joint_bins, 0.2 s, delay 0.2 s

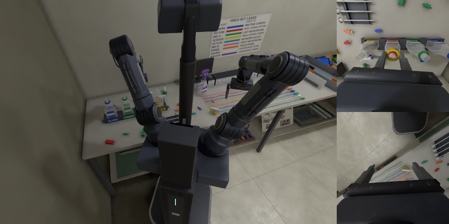R joints -3 -1 1 118 -22 66 13, 332 -252 319, 0 0 -100, 0 100 0, 110. L joints 4 14 -21 107 -18 53 12, 383 382 245, 0 1 -100, -43 90 1, 37. Torso joints 578. Base. Camera -536 -69 970, 70 20 -69, 24 -97 -3

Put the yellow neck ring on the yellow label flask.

128 128 128 128 128 128 128 255 115 143 134 111 131 135 149 65 128 128 128 128
